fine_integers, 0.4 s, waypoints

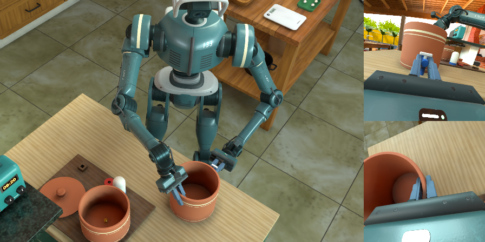R 661 9 128, 41 47 -78, 76 -65 0, 11. L 457 134 56, 81 -49 33, -52 -86 -1, 17. Base. Camera 1540 -59 1571, -66 2 -75, -5 100 8
66100,914,12766,-24810,-11355,-8731,1144,45688,13432,5608,15482,-4372,21762,1672,0,0,0

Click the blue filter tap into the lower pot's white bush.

66129,944,12764,-24644,-11374,-8780,0,46656,12905,5600,15332,-4346,21610,74,-13,-28,-5
